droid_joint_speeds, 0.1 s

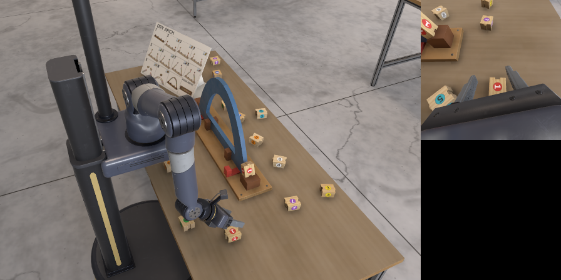R joints 86 72 97 84 48 -2, 250 -371 78, 74 0 -67, 19 -96 21, 66. Torso joints 588. Base. Camera -152 -1073 1170, 30 68 -67, 92 -40 1

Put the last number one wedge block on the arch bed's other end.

[0.17, 0.17, -0.08, 0.19, 0.21, 0.60, 0.40, 0.000, 0.000, 0.000, 0.00]
